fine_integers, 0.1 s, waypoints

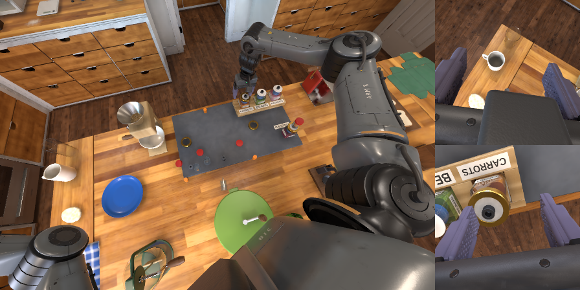R 532 -476 1069, 0 0 -100, 46 89 0, 74. L 685 472 1422, 71 0 -71, 0 -100 0, 94. Base. Head -39 69. Camera 203 -35 1693, 28 -23 -93, -63 -77 0
53226,-47625,106870,7378,30483,-14,7429,68529,47209,142236,-29001,-26,-12050,9400,0,0,0,-6862,12001

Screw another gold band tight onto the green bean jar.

53159,-39815,105870,-5577,30948,11,7428,68431,47257,142207,-29041,-29,-11997,9400,-10,-7,-1,-6908,11998
